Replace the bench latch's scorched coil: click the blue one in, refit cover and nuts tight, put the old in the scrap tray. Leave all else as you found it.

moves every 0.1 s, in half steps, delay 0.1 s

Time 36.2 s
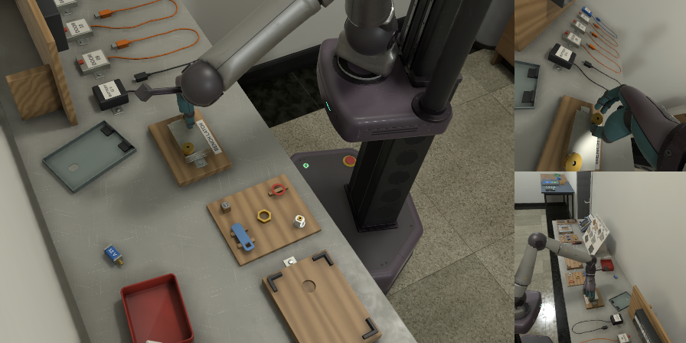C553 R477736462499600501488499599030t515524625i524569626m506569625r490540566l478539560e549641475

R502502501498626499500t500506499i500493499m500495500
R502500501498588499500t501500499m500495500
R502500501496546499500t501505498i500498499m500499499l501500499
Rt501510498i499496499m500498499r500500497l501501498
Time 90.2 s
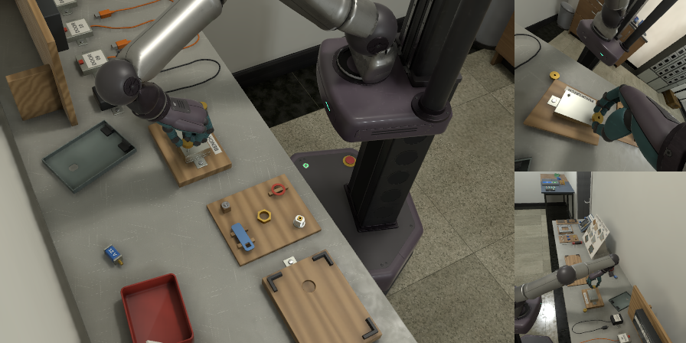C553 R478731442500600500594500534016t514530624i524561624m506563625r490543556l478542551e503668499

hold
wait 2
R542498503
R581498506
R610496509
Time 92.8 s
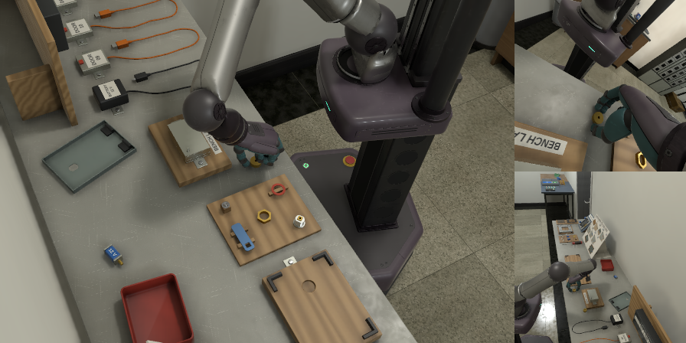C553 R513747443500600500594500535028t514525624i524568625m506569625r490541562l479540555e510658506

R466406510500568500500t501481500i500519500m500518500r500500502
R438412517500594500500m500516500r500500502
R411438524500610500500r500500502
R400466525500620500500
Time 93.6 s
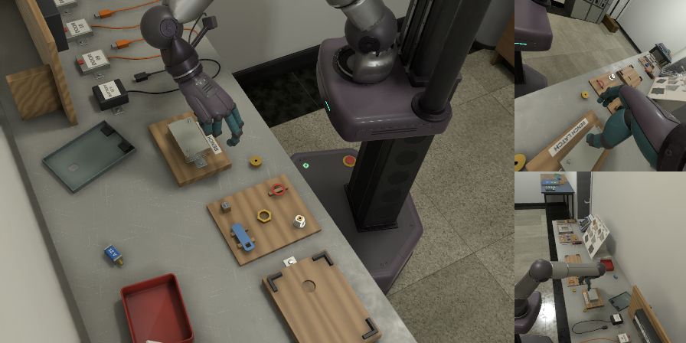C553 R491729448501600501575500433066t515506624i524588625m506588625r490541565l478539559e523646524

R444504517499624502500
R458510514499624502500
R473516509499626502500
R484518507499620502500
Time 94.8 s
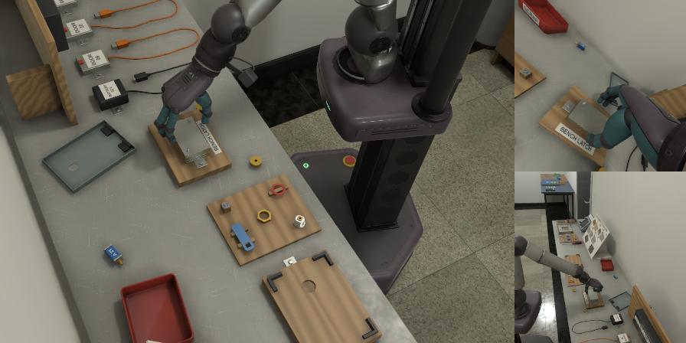C553 R477734452500600500416500446066t515506624i524588625m506588625r490541566l478539559e559630508

R501536503
R501524503t500509501i500492501m500493500
Rt500504501i500498501m500499500
R503504503t500509500i500495500m500496499r500500499l501500499
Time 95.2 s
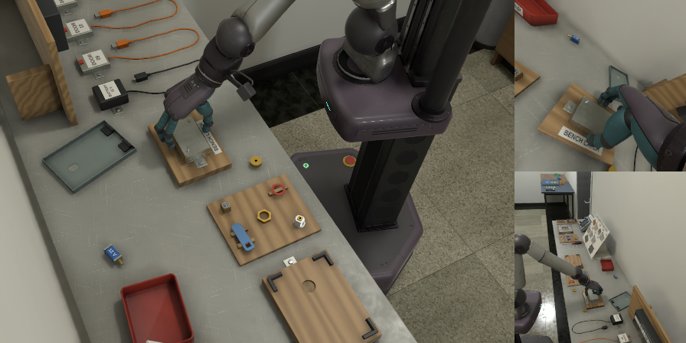C553 R477739452500600500412500453066t515506624i524587625m506588625r490541566l478539559e557631503

Rt500503500i500496500m500495500r500499500l501500500
Ri500496500m500495500
Rt500497500i500501500m500499500r500500501
Rt500507499i500498499m500498499r500500499
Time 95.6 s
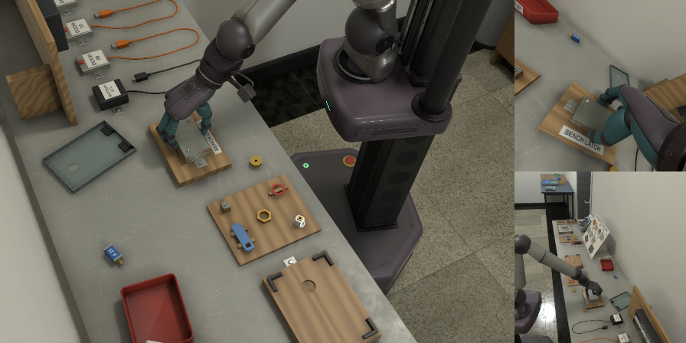C553 R478740452500600500412500452054t515513625i524581626m506581625r490540566l479539559e557631503

Rt501515498i499494499m500495499r500500497l500500498
Rt501520497i499491499m500491498
Rr500500497l501500497
Rt501519497i499489499m500489498r500500497l501501497
Rr500500497
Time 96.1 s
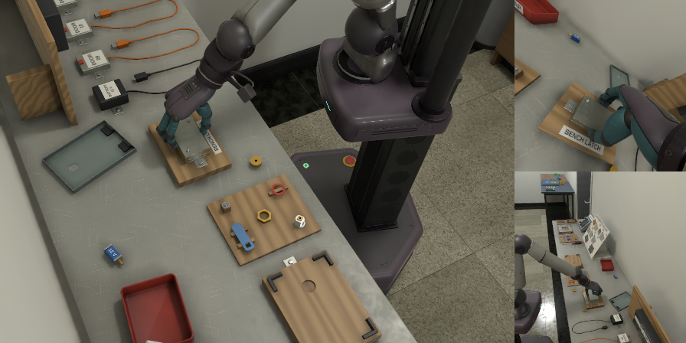C553 R478740452500600500412500452051t515515624i523581625m506581625r490540563l479539557e557631503

Rr500500497l500500498
Rm500490498r500500497l500500498
hold
R502486501r500501498l500501498
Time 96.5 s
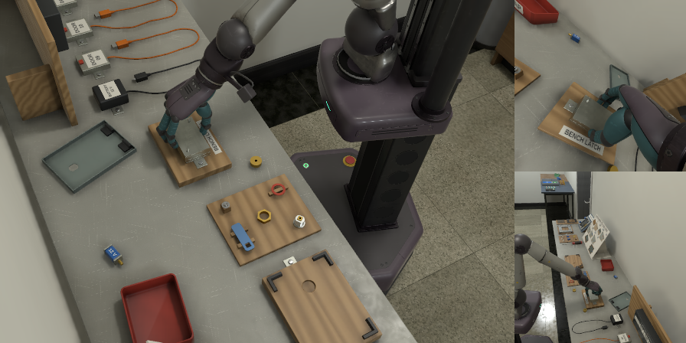C553 R478740452500600500412500452051t515515624i523580625m506580625r491540559l479540554e557631503

R502470501
R509448505
R521434512r499501499l500501499
R549440523
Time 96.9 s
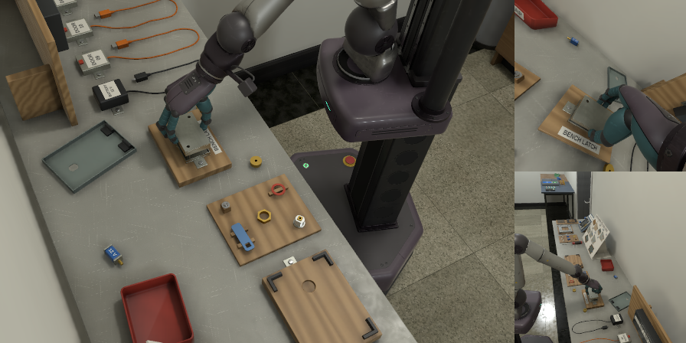C553 R478735452500600500412500453051t515514624i523580625m506580625r491541558l479540552e559630505

R581462536
R603490544i500490499r500501499l500501499
R612510548
R601536544
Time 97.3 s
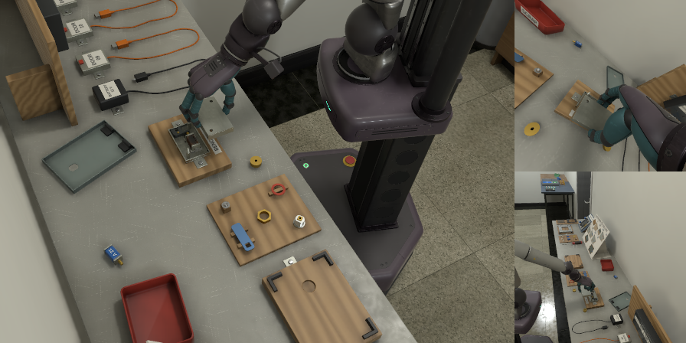C553 R492729458500600500412500453051t515514624i524580625m507580625r490542557l478542551e574628512

R582566538
R554576525
R529562513
R513544505
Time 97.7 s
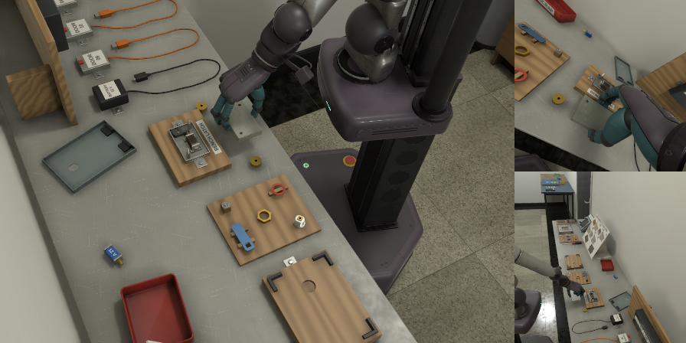C553 R505740464499600500412499453051t515514624i524580625m507580625r490542556l478542551e582628516

R506534502
R504530501
R502524501
R502516501t500515498i499493499m499493499r500501500
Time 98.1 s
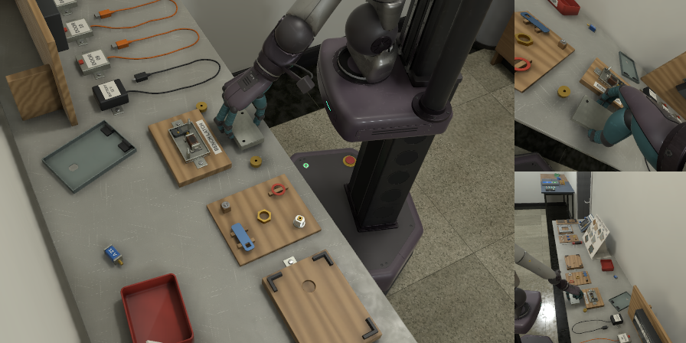C553 R506746464500600500412500452051t515514624i524580625m507580625r490542556l478542551e577628514

R502508501500500500500t500505500i500498500m500498500
R502502501500498500500t500499500i500501500m500501500r500499500
Rt500497500i500503500m500503500r500499500
R499500502t500495500i500505500m500505500
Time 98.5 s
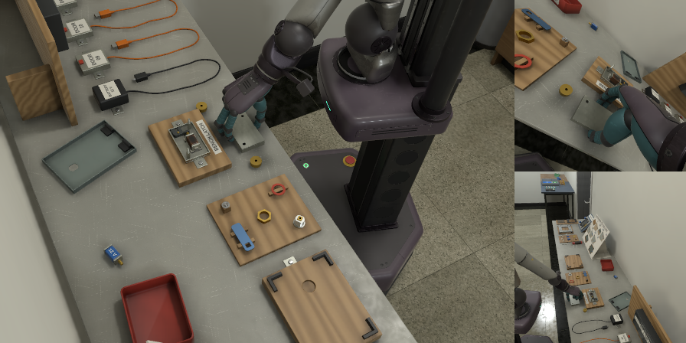C553 R506748464500600500412500452054t515513625i524581625m507582625r490542556l478542551e574628513

Rt500494500i500506500m500506500r500500503l500498504
Ri500503500m500503500r500499504l500499503
Rt500498500r500499508l501498506
Rl500500503
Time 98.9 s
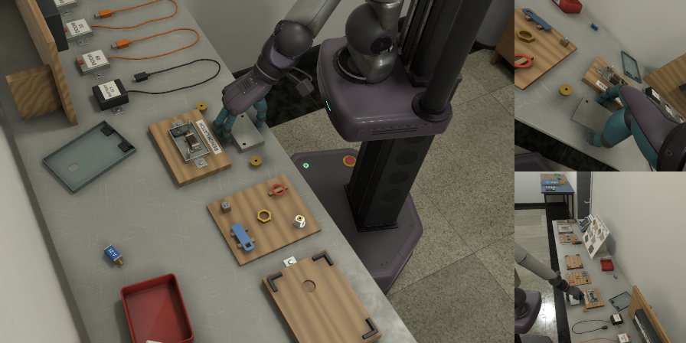C553 R506748464500600500413500451065t515507625i524587625m507587625r490541560l478541554e574628513

R499494502l500500503
R499484504r500500502l500500502
R501476503
R501472503500500500500r500500501
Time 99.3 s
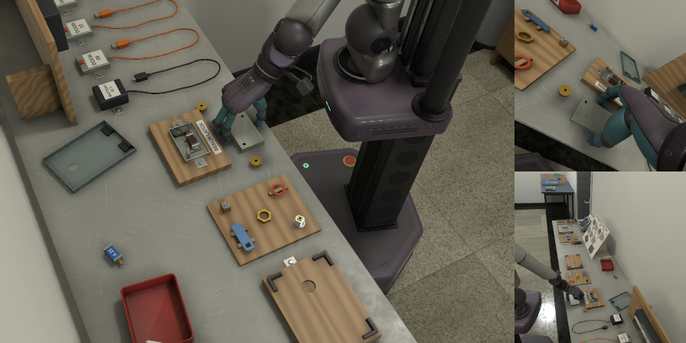C553 R506746464500600500412500452065t515507625i524587625m507587625r490540565l478540558e575628513

R502472501t500501500i499498500m500499500l501499502
R491456496t500511500i499488500m500488500
R478432489i500488500e538502513
R456428476t500511500i500488500m500488500
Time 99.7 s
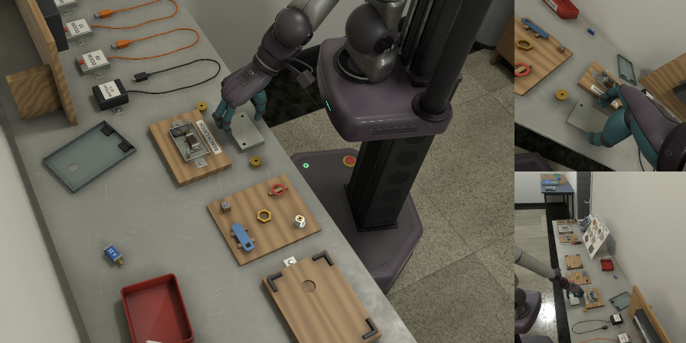C553 R505740464500600500412500452053t515512625i523580625m507581625r490540566l479539560e580628515

R431444462t500510500i500488500m500488500
R410468454t500510500i500489500m500489500
R399486450500502500500t500510500i500495500m500495500
R408496456t500504500i500497500m500496500
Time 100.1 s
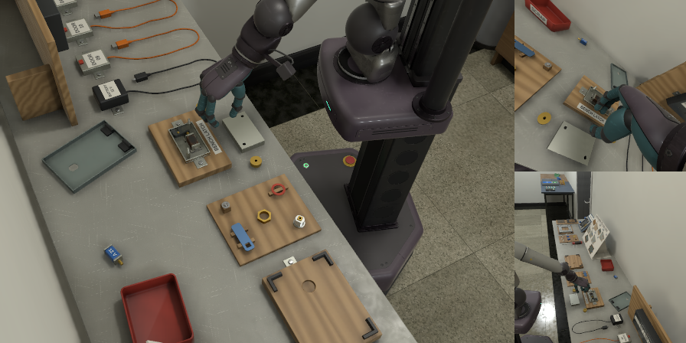C553 R493731457500600500413500452026t515525625i524565625m507566625r490540566l479539560e577628514

R426502463t500500499m500499500
R451506477t500504498i500496499m500496499l500500499
R475508488t500501500i500499500m500499500l500500499
Rt500508499i500497499m500496499r500500499
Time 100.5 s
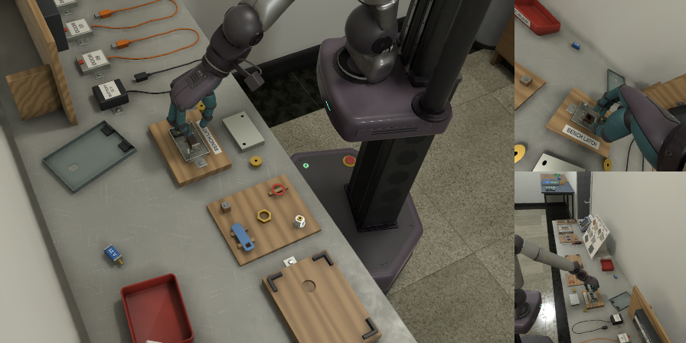C553 R480732451501600501412501453019t515529624i524563625m507563625r490540566l479539559e563629509

Rt501513497i499495499m499494498r500500497l500500497
R501500503t500500501i500501500m500501500r500500501l500500501
Rr500500501
Rt499492502l500500502
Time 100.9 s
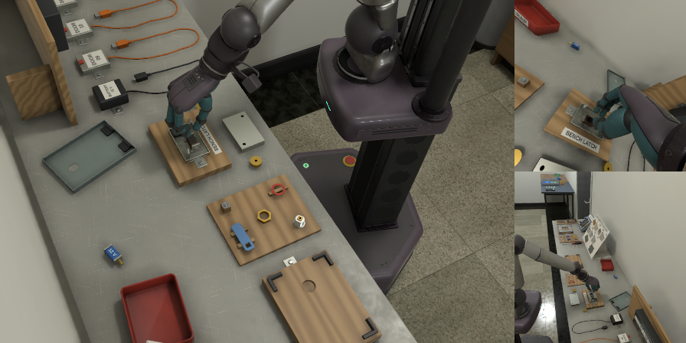C553 R480732450500600500412500452010t515535623i523561625m506561624r490540565l479539559e561629508

hold
R501504503
R501520503
R502536501
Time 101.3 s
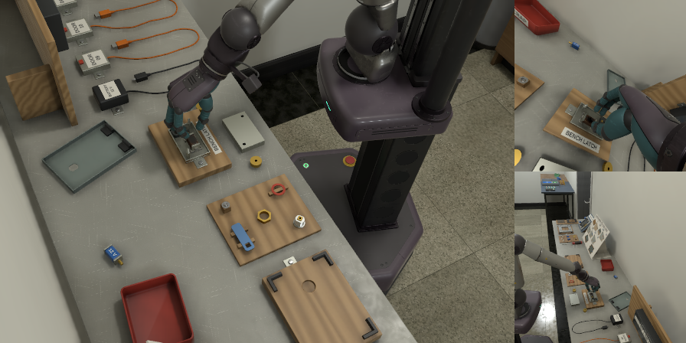C553 R480733450500600500412500452018t515530624i524563625m506563625r490540566l479539560e561629508

R500544500
R502542501
R501530503
R501516503
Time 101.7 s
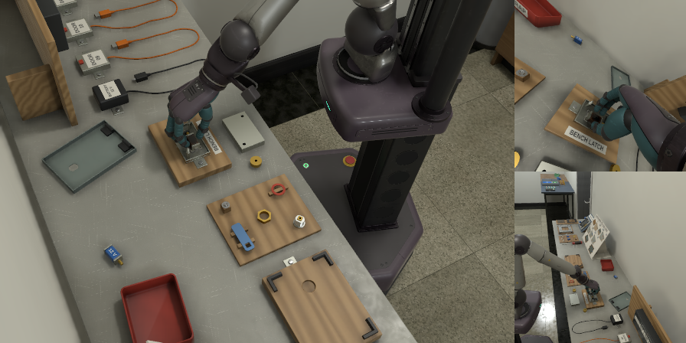C553 R480740450500600500412500452019t515530624i524563625m506563625r490540566l479539560e557630505

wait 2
Rm500499500
Ri500496500m500496500
hold
Ri500496500m500495500
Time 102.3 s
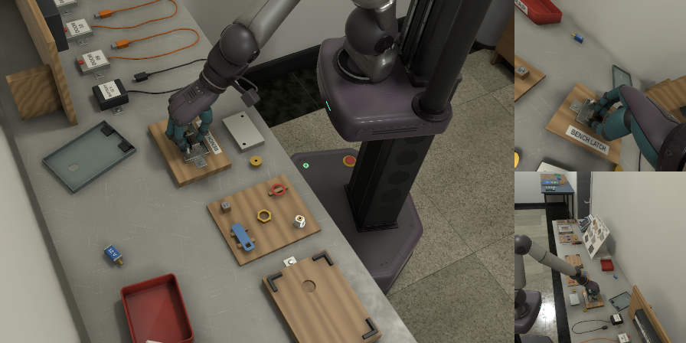C553 R480742450500600500412500453017t515530624i524563625m506562625r490540566l479539560e556631504

Rt500501500i499500500m500499500
Rt502522493i498491497m499491496r500500499l500500498
Rt505540481i497482492m498482490r500500497
Rt507548470i496476488m498476485l501500497
Rt508547471r500500497
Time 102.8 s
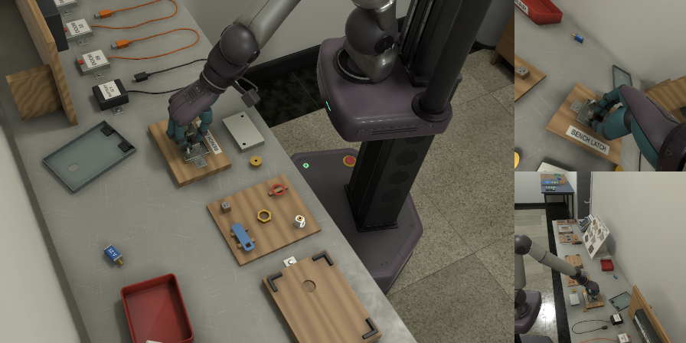C553 R480742450500600500412500452012t514532624i523559625m504561625r490540564l479539558e556631504

Ri495476489m501474485r500500497l501501497
hold
Ri493476488r500500497l500500498
Rm498474484r500500497l500500498
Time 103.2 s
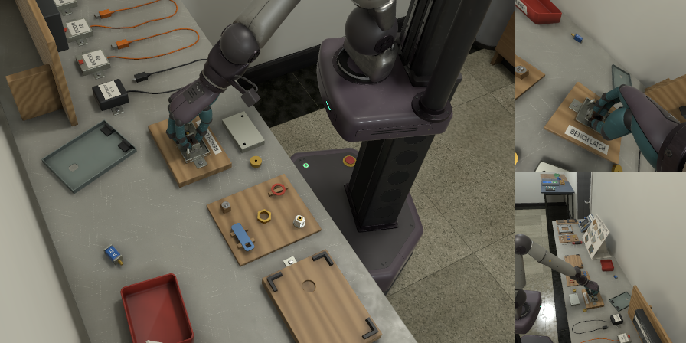C553 R479742450499600500412500453012t516533624i526559625m506561626r491540561l479540555e556631504

hold
Rr499501498l500501498
R502498501
R502490501
R502482501t506546471i496475488r500501499l500501499
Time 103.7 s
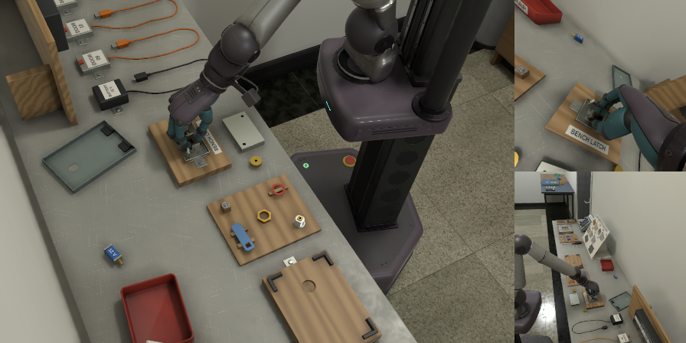C553 R480742450500600500412500452012t516533624i523559625m507561626r490541558l479541552e556631504

R502474501
R502462501
R502452501t507546471m498476486r500501499
R501454503
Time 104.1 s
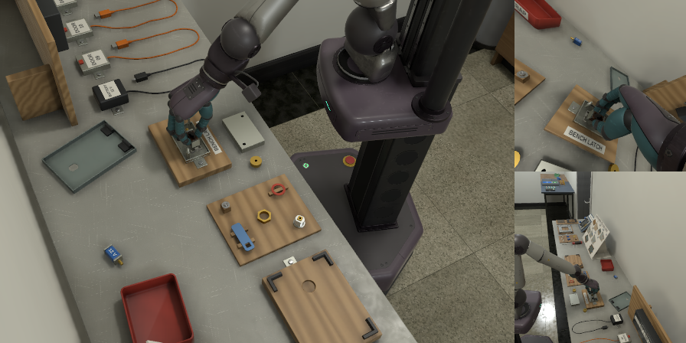C553 R480737450500600500412500452011t515534624i524560625m507560625r490542557l478541551e558630505

R501466503
hold
hold
hold
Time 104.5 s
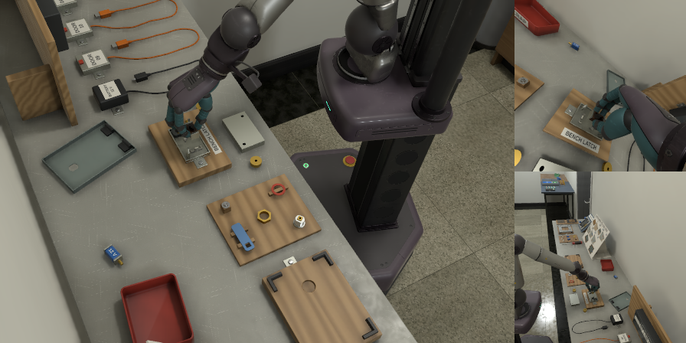C553 R480732450500600500412500453011t515534624i523560625m505560625r490542556l478541551e561629508

R497500497
R479498470
R459498441
R441498419
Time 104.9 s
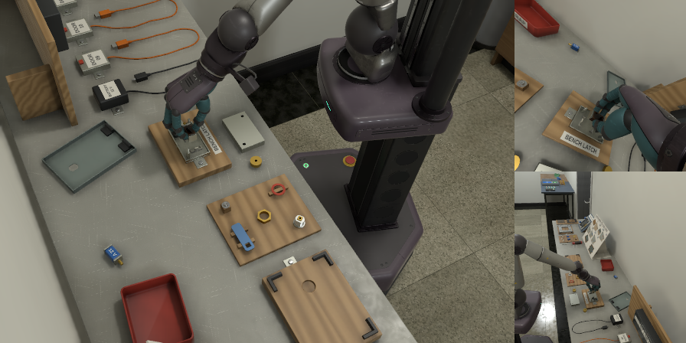C553 R479732449500600500412500452011t515534624i523560625m505560625r490542556l478541551e560630507

R435500413
R436504411
R441512415
R449538427
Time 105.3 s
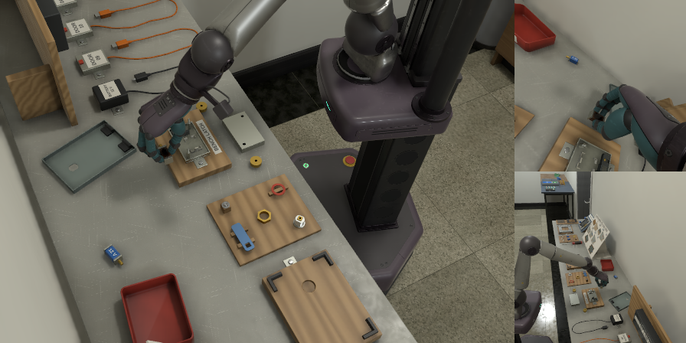C553 R468732434500600501412501452011t515534624i523560625m505560625r490542556l478541551e548634498

R462562444
R476570467
R491562486
R497540497
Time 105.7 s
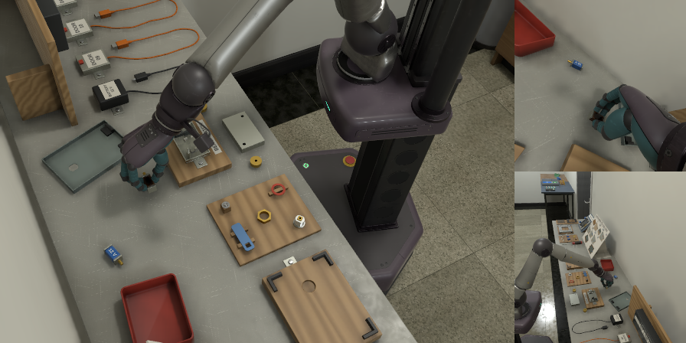C553 R460743422500600501412501453011t515534624i523560625m505560625r490542556l478541551e538641488

R501522503t505537481i497480491m500482490
R501508503t501514496i499493498m500493498
R501502503500498500500t500499500i499501500m500501500
Rt500497500i499504500m499503500
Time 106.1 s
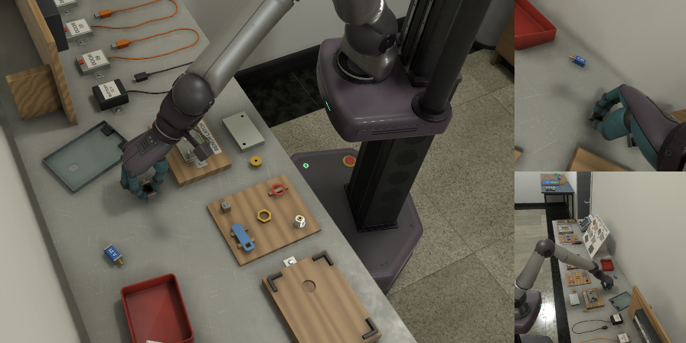C553 R459747422500600500412500452012t515533624i525560625m506560625r490542556l478541551e536643485

R501500503500498500500t500496499i500505500m499505499
Rt501494500i500508500m500507500r500500503l500499501
Ri500505500m501505500r500499504l500498505
Rt501498501i500502500m501502500r500498507l500499504
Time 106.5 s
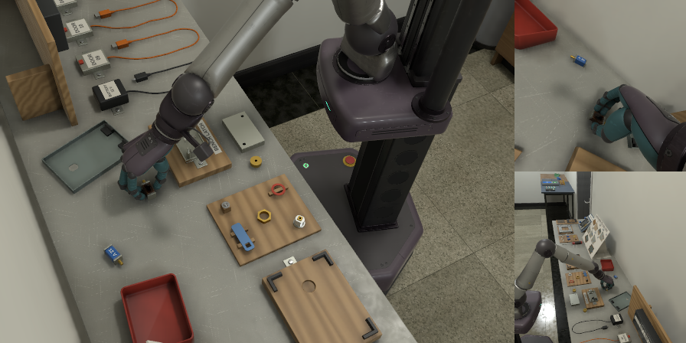C553 R459747422500600500413500451025t515527624i524567625m505567625r490542558l478541552e536643485

Rm501500500l500499503
R501484503t500501500r500500503l501500502
R502460501498498499500r500500502
R496442483498494499500t500496500i500504500m500504500r500500502l501500502
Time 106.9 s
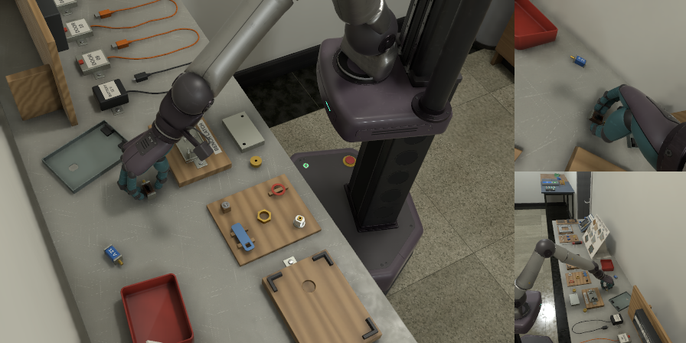C553 R460746422500600500413500451026t515526624i524567625m506568625r490541563l478540556e536643485

R486438454500488500500r500500502l500500502
R473452421500484500500
R466474399500482500500t500499500r500500501l500500502
R464490389500482500500
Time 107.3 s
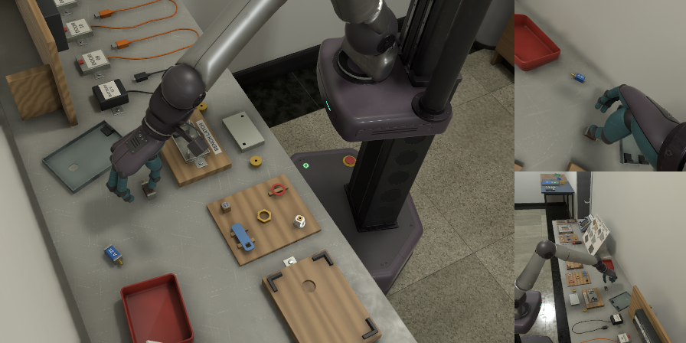C553 R456737413500600500416500445034t515522624i524571625m506571625r490541566l478540558e534643487

R463496385499482502500
R466498394499484502500
R471498414497486501500
R480498441498490499500
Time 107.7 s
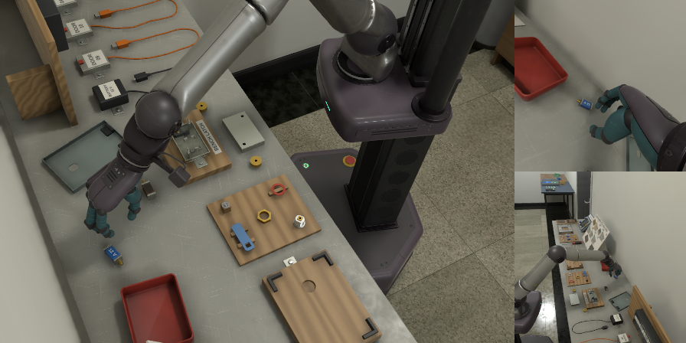C553 R450736393500600501422501437034t515522624i524571625m506572625r490540566l479539560e524654478

R490496466
R496496483
R500498496499498502500
R500498500
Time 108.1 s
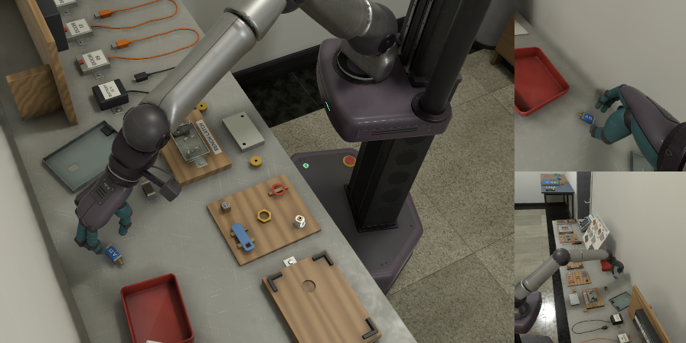C553 R448736387501600500425501434034t515522624i524571625m506572625r490540566l479539560e520660474

hold
hold
R500518496500494500500
R497538490500488500500
R497552492500488500500
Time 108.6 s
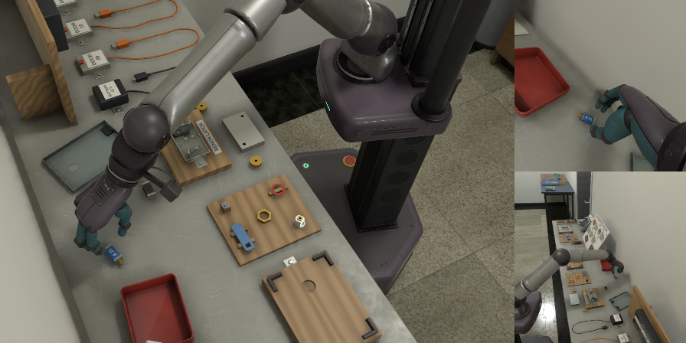C553 R448737386500600500426500433034t515522624i524571625m506572625r490540566l479539560e520661474

R499550497t500505500i500495500m500495500
R504534501
R504520501t500505500i500495500m500495500
Rt500504500i500495500m500495500
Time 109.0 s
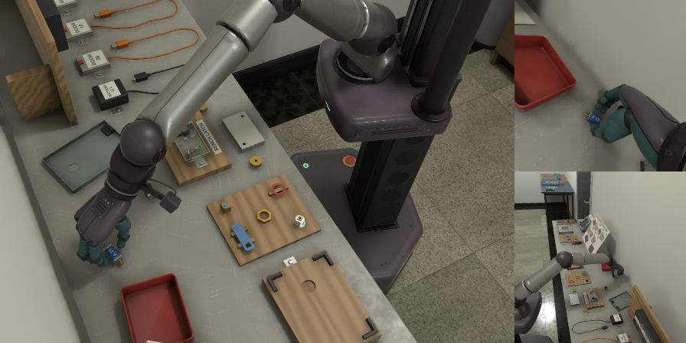C553 R447746385500600500429500429027t515526624i524568625m506568625r490540566l479539560e517665473

Rt500504500i500495500m500495500
Rt500504500i500495500m500495500
Rt500504500i500495500m500495500
Rt500502500i500495500m500495500
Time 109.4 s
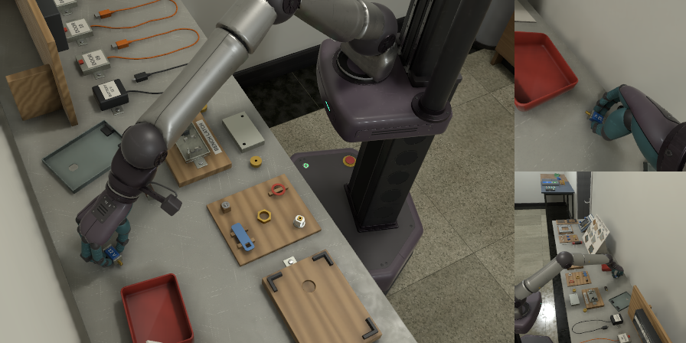C553 R447747385500600500429500429017t515530624i524562626m506562626r490540566l479539560e516665472

Rt500503499i500498499m500498499
Rt501511496i499496498m500496497r500500498l500500498
Rt502519494i498494497m500494496r500500497
Rt502519493i498492497m500492496l501500497
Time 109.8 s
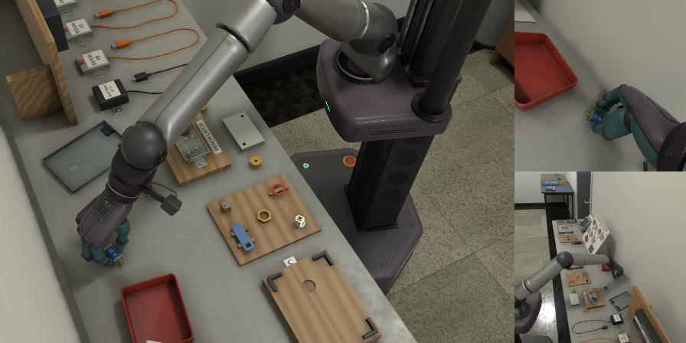C553 R447747385500600500429500429014t515531624i524560625m506560625r490540566l479539559e516665472

Rt501518494i499491497r500500497
Rr500500497l501501498
Rt501517495r500500497l500500498
R503496503i498491497r500500497l500500498
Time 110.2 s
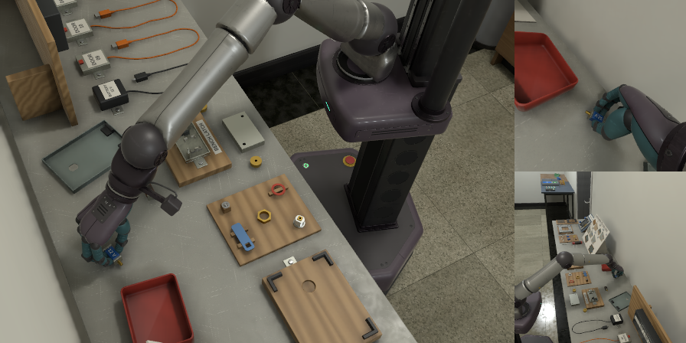C553 R447747385500600500429500429013t516533624i524560625m507560625r490540562l479540556e516665472

hold
Rr500501497l500501498
hold
hold
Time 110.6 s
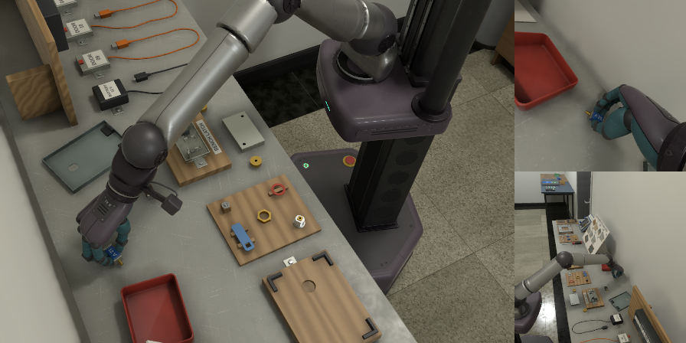C553 R447747385500600500429500429013t516532624i524560625m507560625r490540559l479540554e517665472

R501468503500484500500r499501498l500501498
R504438506500466500500
R511412526500436500500
R523406545500408500500r500502499
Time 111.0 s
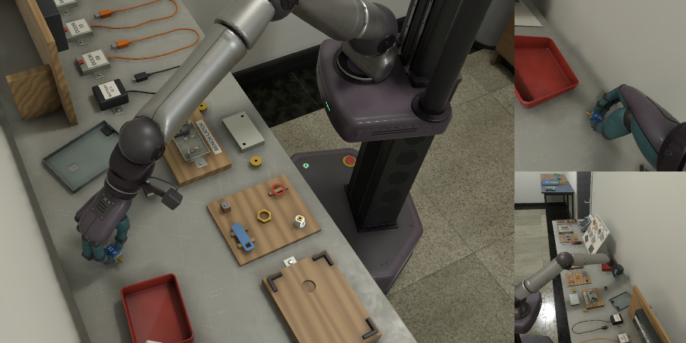C553 R447743385500600501435500424013t516532624i524560625m507560625r490542556l478541552e515665475

R534422573498388499500e432528613
R547448595498378499500
R553472611499374497500
R559486618499372497500
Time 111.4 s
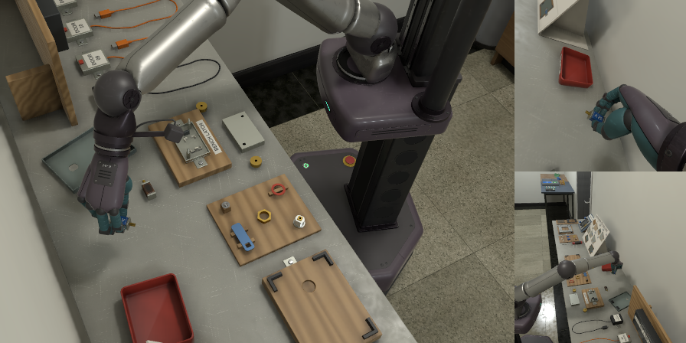C553 R452730395499600501489501401013t516532624i524560625m507560625r490543556l478542551e505667493

R561494620499372497500
R561498620499372497500
R561498620499372497500
R561498618501372496500
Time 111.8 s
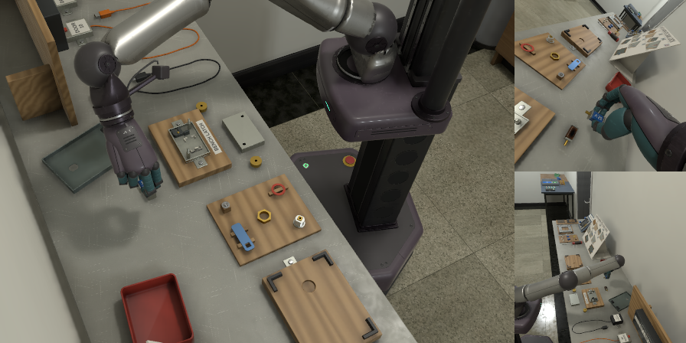C553 R462728415498600500561501421013t516532624i524560625m507560625r490543556l478542551e499673503

R563500619501372496500e494510510
R561500618503374497500e499500519
R559508618503374499500
R554516609503378499500
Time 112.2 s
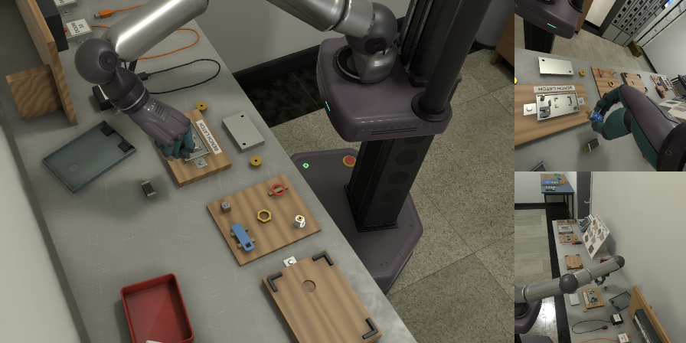C553 R473728435499600499599501485013t516532624i524560625m507560625r490543556l478542551e498675506

R541528578503404499500
R523534545503440497500
R510530519503470499500
R504520506
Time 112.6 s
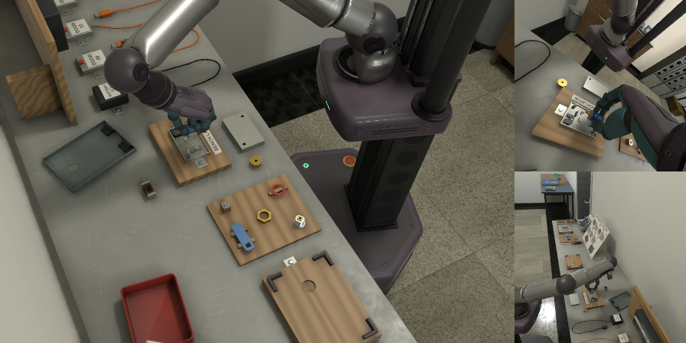C553 R480732450500600499590501543013t516532624i524560625m507560625r490543556l478542551e499672511

hold
hold
R501500503
hold
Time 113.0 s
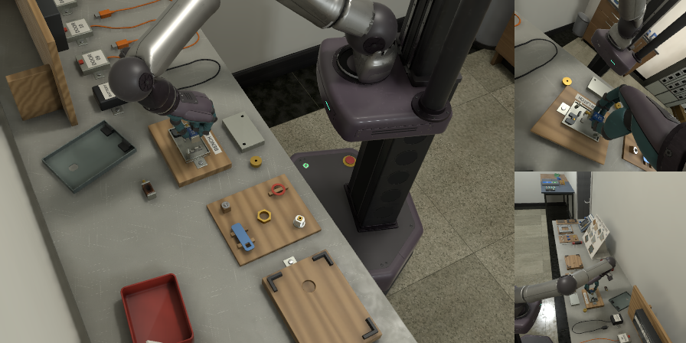C553 R480735450500600500588500547013t516532624i524560625m507560625r490543556l478542551e499673511

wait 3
R502502501
R502508501500498500500
R502514501
R503520503
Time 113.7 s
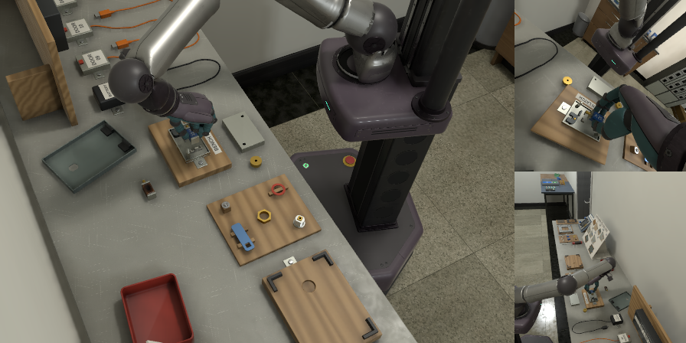C553 R480736450500600500588500548013t516532624i524560625m507560625r490543556l478542551e498674510

R503526503
R501526503
R501518503
hold
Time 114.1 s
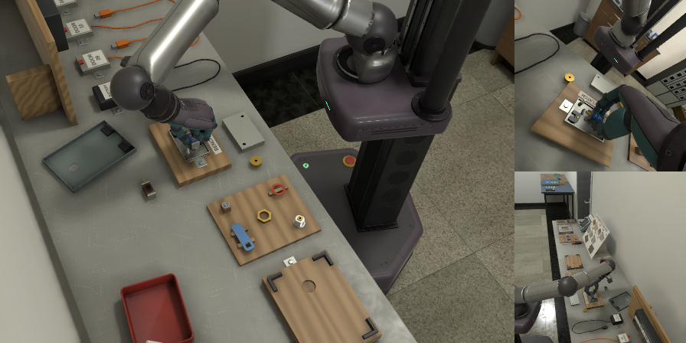C553 R480740450500600500588500548013t516532624i524560625m507560625r490543556l478542551e498675510

hold
hold
R501500503t502522491i498489496m499490495
R501502503t505537481i497481492m498482491r500499501l500500501
R501510503t507546471i496475488m498477487
